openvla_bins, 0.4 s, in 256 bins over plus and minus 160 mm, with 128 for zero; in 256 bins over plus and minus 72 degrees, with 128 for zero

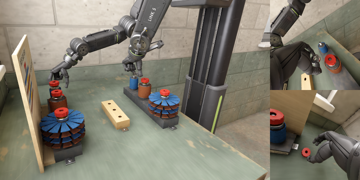R -347 -19 776, 0 98 18, -99 2 -13, 46, tips 13 10 105, 20 68 105, 6 68 105, -9 34 55, -18 33 50. L 5 -62 712, 12 85 51, 52 38 -77, 16, tips 14 -19 91, 15 -57 92, 5 -38 53, -8 -35 47, -18 -35 43. Base. Camera 358, 4 -92 -39

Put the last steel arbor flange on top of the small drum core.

128 128 129 128 128 128 147 128 128 128 128 128 128 128 128 128 128 128 128 128 128 128 122 113 185 128 139 133 3 128 128 128 128 128 128 128 128 128 128 128 128 128 128 128 128 128 128
